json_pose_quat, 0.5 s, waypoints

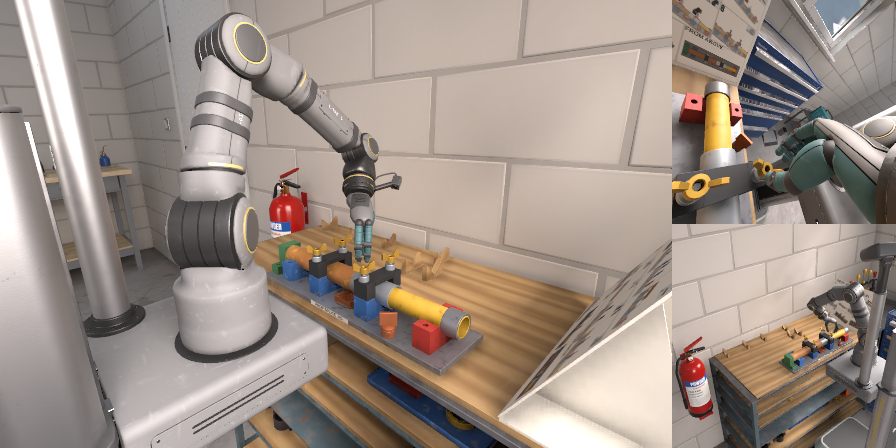R 334 -24 162, -5 -4 -100, -75 -66 6, 23, tips 13 21 104, 18 57 105, 3 57 105. Base. Camera -129 -468 411, 63 72 -28, 74 -67 -4
{"arm": {"position": [0.334, -0.024, 0.162], "rotation": [0.029, 0.910, -0.414, -0.013], "gripper": 0.023, "thumb": [0.013, 0.021, 0.104], "index": [0.018, 0.057, 0.105], "middle": [0.003, 0.057, 0.105]}, "base": [0.000, 0.000, 0.000]}

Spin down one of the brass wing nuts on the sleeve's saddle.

{"arm": {"position": [0.344, -0.009, 0.167], "rotation": [0.128, 0.978, -0.165, 0.012], "thumb": [0.012, 0.021, 0.104]}}
